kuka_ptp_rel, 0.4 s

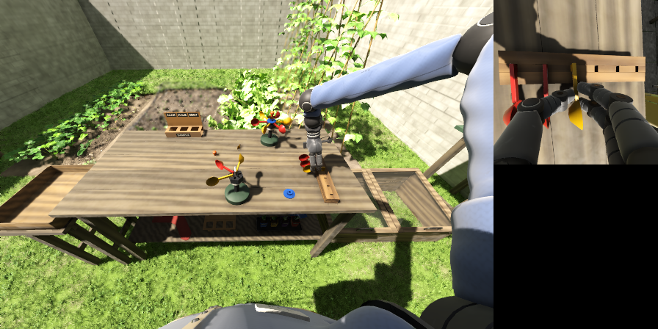R joints 113 35 -138 96 -73 18 -28, 742 -399 885, -22 -22 -95, -97 18 18, 1, tips 0 -12 176, 15 11 178, -15 11 178. Torso joints 689. Base. Camera 140 -11 1508, 71 -3 -70, -5 -100 0

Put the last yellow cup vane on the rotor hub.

PTP_REL {A1 4.50, A2 -1.84, A3 0.65, A4 7.47, A5 -0.73, A6 -2.11, A7 -6.30}
GRIP(0.0)
SET_thumb({thumb_x 0.0, thumb_y -3.1, thumb_z 1.3})
SET_index({index_x 0.0, index_y 2.2, index_z 0.6})
SET_middle({middle_x 0.0, middle_y 2.5, middle_z 0.6})
SET_torso({t1 1.3})
